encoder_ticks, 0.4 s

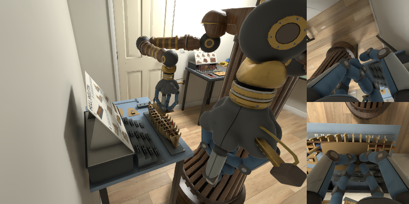R joints 44 85 -97 138 82 -89 48, 441 -104 201, 0 0 -100, 69 73 0, 18, tips 0 -18 176, 20 -1 177, -1 19 177, -21 -1 177. L joints 73 93 -79 115 98 -99 -117, 581 412 356, -1 0 -100, 94 35 -1, 7, tips 0 19 170, -25 0 113, -1 -7 177, 15 0 151. Torso joints 381. Base. Camera 812 544 645, -36 -80 -49, -92 39 4
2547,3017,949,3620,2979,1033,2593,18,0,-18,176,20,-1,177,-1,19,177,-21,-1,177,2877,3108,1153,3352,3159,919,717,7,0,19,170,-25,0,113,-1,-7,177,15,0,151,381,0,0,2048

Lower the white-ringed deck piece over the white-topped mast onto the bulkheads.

2548,2982,867,3604,2890,1064,2590,3,0,-11,172,4,0,168,0,5,169,-6,0,169,2877,3109,1154,3352,3160,918,717,6,0,17,167,-26,0,113,0,-8,177,18,0,149,381,0,0,2048
